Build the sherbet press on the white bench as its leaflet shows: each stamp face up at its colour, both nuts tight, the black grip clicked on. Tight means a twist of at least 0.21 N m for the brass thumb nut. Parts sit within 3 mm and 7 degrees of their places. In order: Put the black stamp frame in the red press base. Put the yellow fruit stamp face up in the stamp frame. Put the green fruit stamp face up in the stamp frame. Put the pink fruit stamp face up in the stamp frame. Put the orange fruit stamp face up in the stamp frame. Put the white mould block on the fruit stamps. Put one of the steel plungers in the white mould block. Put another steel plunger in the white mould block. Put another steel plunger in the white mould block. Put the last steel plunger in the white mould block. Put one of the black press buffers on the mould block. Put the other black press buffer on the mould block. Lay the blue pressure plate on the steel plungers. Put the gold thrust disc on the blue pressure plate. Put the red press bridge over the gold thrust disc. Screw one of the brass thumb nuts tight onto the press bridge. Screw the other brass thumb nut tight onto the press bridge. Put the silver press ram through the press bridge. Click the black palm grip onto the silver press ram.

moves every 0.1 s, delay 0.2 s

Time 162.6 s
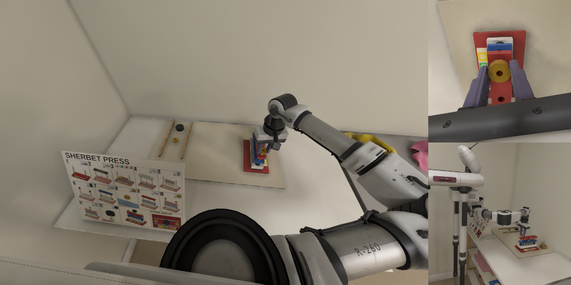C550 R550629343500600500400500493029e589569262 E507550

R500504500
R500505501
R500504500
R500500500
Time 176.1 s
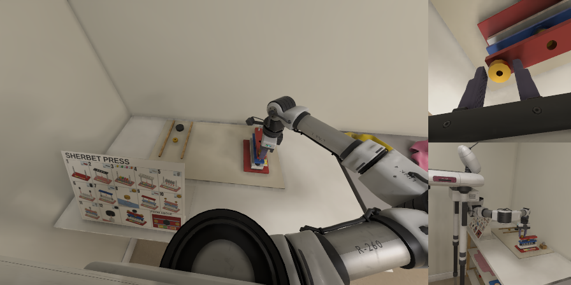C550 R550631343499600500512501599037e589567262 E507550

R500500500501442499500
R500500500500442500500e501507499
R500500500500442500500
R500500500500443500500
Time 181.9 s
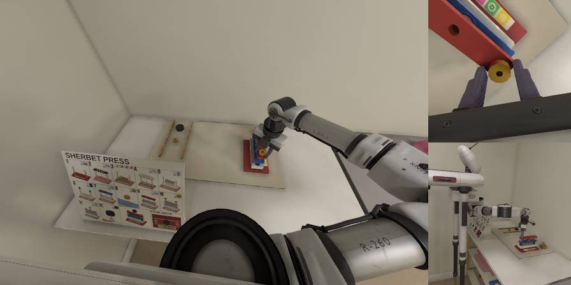C550 R550632343499600500587501451037e588559262 E507550

R500500500500443500500
R500500500501443500500
R500500500501442500500
R500500500500442500500
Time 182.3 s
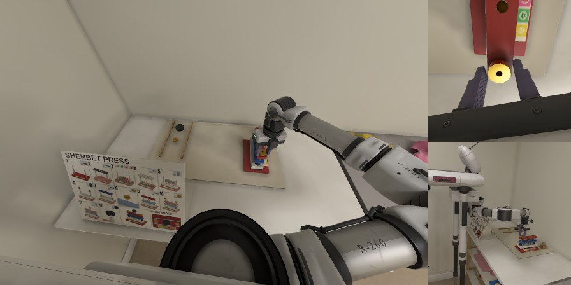C550 R550631343499600500594501535037e589564262 E507550

R499500500500442500500
R500500500500443499500
R500500500500443499500
R500500500500442500500
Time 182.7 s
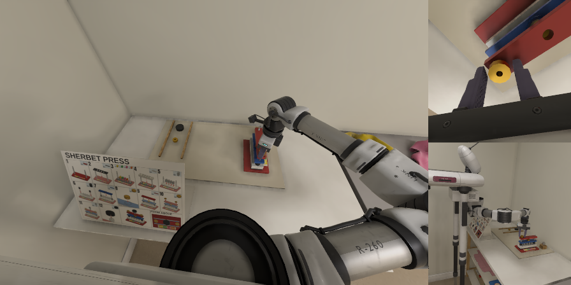C550 R550631343500600500533500594037e589566262 E507550

R500500500500442500500e502510498
R500500500500443500500
R500500500500443500500
R500500501500442500500
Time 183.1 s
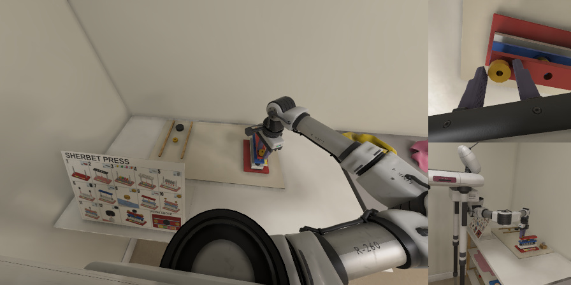C550 R550631343500600500449500586037e589570262 E507550

R500500500500442500500
R500500500501442500500
R500500500501452500500
R500500500500474499500
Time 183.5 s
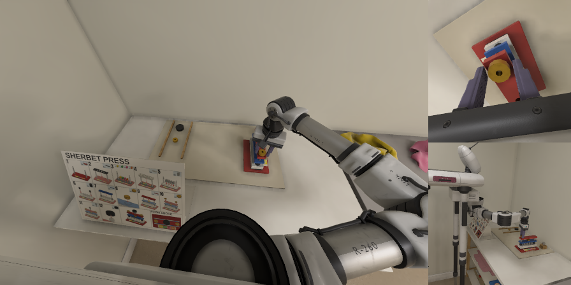C550 R550632343500600500401500516037e589571262 E507550

hold
hold
hold
R500500500500500500463
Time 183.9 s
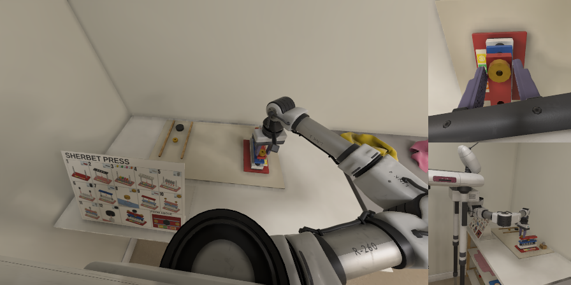C550 R550632343500600500400500493037e589571262 E507550

hold
hold
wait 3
R500500500500509500500
R500500500500531501500
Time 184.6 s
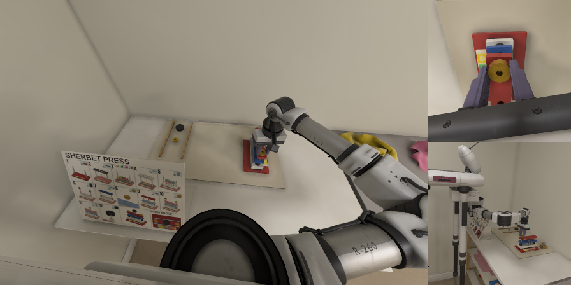C550 R550632343500600500400500493028e589571262 E507550

R500500500500550501500
R500500500500557501500e500498499
R500500500500558501500
R500500500500558501500
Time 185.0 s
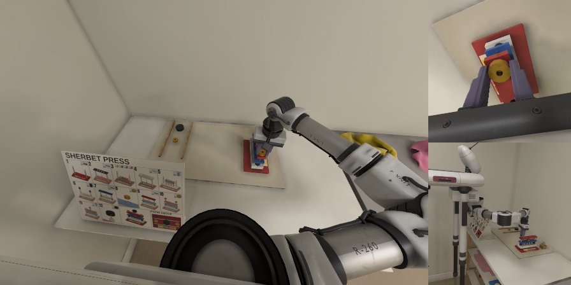C550 R550632343501600500410500544028e589570262 E507550

R500500500500557501500
R500500500500557501500
R499500500500558501500
R499500500500558500500e500498500
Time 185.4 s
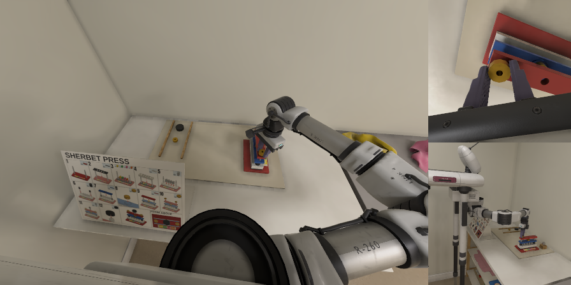C550 R550631343500600500476500597028e589568262 E507550

R499500500500558500500
R500500500500558501500
R500500501500557501500
R500500501500557500500
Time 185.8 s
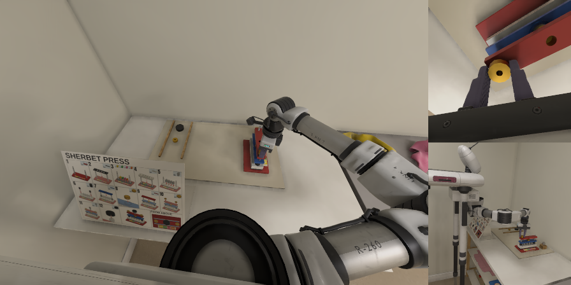C550 R550632343500600500560500580028e589566262 E507550

R500500501500558500500
R500500501500558501500
R500500501500558501500
R500500501500558501500
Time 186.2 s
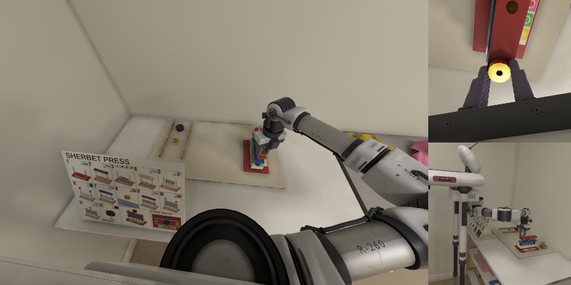C550 R550632343500600500600500506028e588563262 E507550

R500500501500557501500
R500500501500557501500
R500500501500558501500
R500500501500558501500
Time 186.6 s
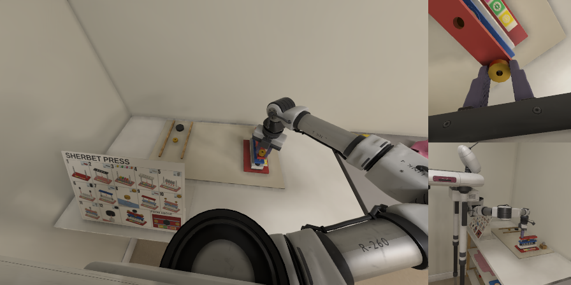C550 R550632343500600500569501428028e587558262 E507550

R501500501500558501500
R501500501500558501500
R501500500500549500500
R501500500500526500500
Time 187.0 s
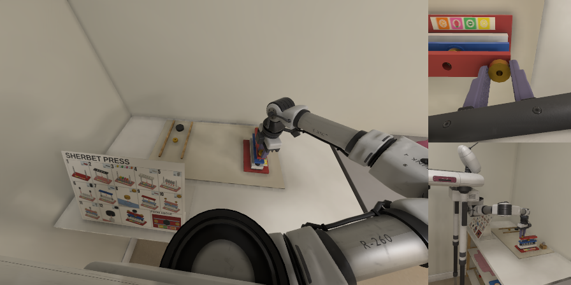C550 R550632343500600500489500401028e586553263 E507550

hold
R501500500500501500500
hold
hold
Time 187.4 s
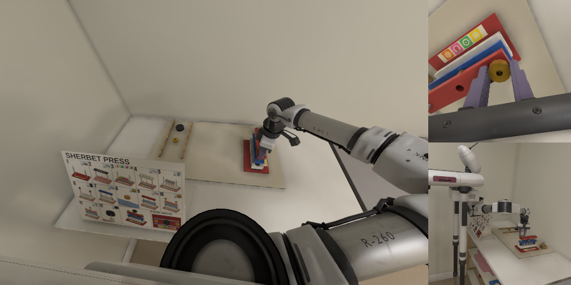C550 R550632343500600501456500410028e586551263 E507550

R501500500500499500510
R501500500500499500509
R501500500500500500500
hold
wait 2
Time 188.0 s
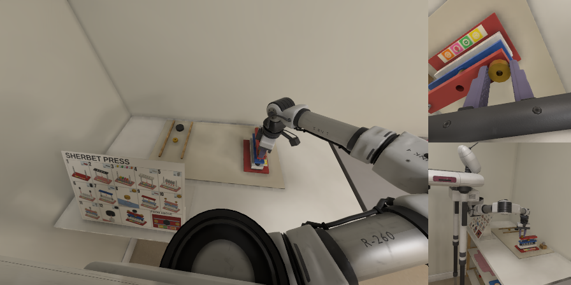C550 R550632343500600501456500410037e586551263 E507550

R499500500500491500500e502506499
R499500500500468500500
R500500500500450500500
R501500500500444499500
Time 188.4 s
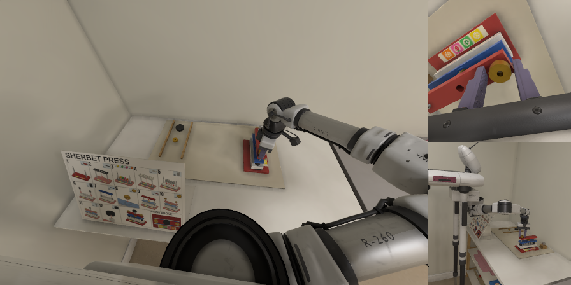C550 R550632343499600501467500406037e586554262 E507550

R500500500501442500500
R499500500500442500500
R500501500500442500500
R500500500501442500500e503513498
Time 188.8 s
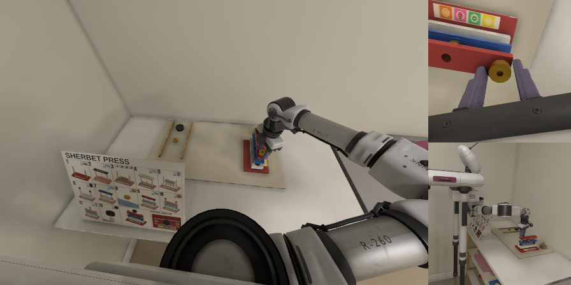C550 R550632343499600500549501413037e587558262 E507550

R500500500501443500500
R500500500500443499500
R500500500500442499500
R500500500500442500500
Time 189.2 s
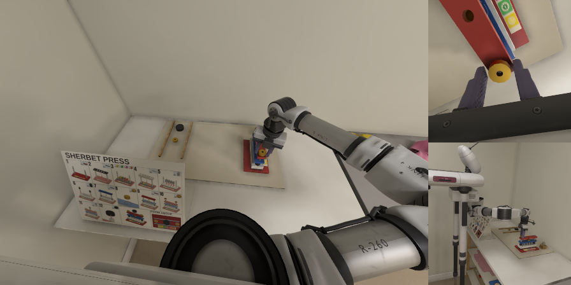C550 R550632343499600500598501481037e588562262 E507550

R500500500500443500500
R500500500501443500500
R499500500501442500500
R500500500500442500500e501510501
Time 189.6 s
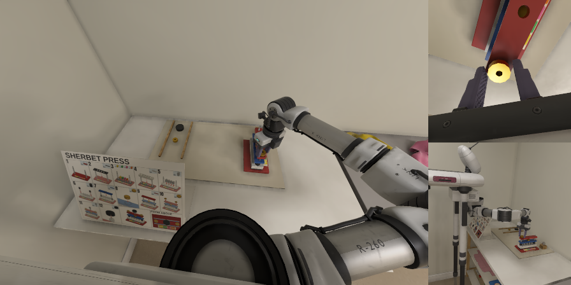C550 R550632343499600500577501563037e589565262 E507550

R500500500500442499500
R500501500500443500500
R500500500500443500500
R500500500500442500500
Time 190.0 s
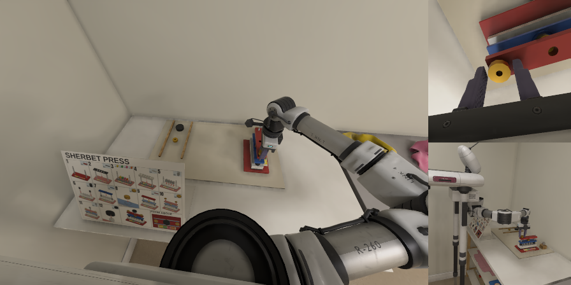C550 R550632343500600500501500600037e589568262 E507550

R500500500500442499500
R500500500500443499500
R500500500500443500500
R500500500500442500500
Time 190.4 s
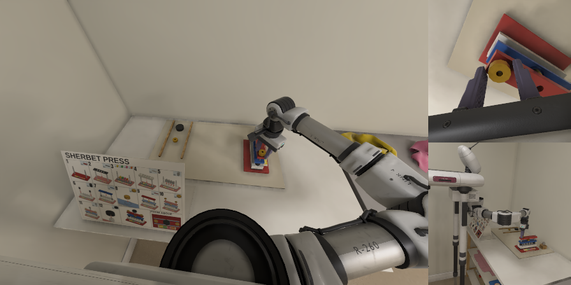C550 R550632343500600500424500565037e589570262 E507550

R500500500500451500500e501508499
R500500500500474500500
hold
R500500500500499500500
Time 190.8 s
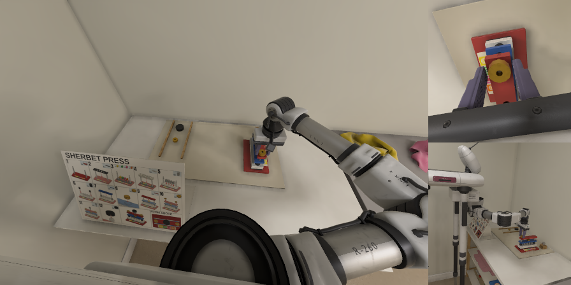C550 R550632343500600500400500495037e589573262 E507550

R500500500
hold
R500500500500501500463
hold
hold
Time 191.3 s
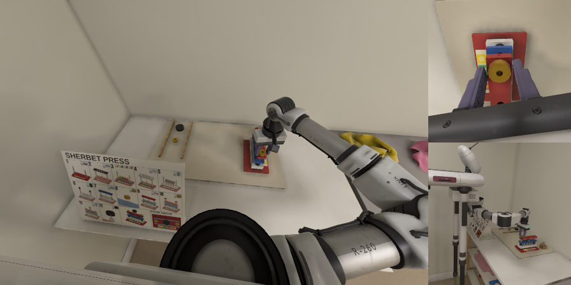C550 R550632343500600500400500493037e589573262 E507550

hold
hold
hold
R500500500500508500500
